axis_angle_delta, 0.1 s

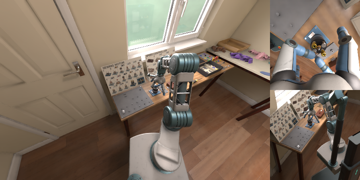R 603 -65 838, 1 -4 -100, 45 -89 4, 6, tips 0 -12 128, 98 0 155, 0 12 128, -101 0 155. Base. Head -1 50. Camera 17 162 1497, 64 -1 -77, -1 -100 0

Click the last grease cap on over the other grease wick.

position: 0.0 0.0 -0.4; gripper: 0.0; thumb: 0.0 0.5 -0.4; index: 0.1 0.0 0.0; middle: 0.0 -0.9 -0.8; ring: 0.0 0.0 0.0
base: 0.0 0.0 0.0
